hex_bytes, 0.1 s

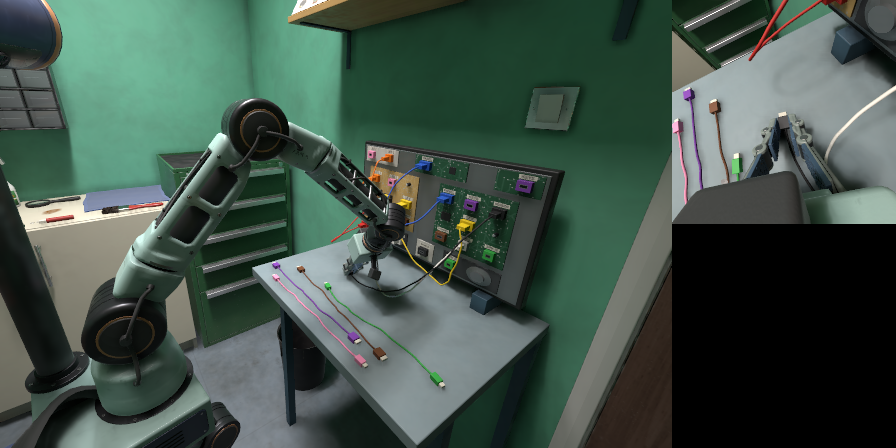R 56 463 805, -25 77 59, 92 0 39, 17. Base. Camera 488, 1 37 93, 100 -2 0

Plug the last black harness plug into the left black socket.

81B7F87C37F780380CFFF800800800
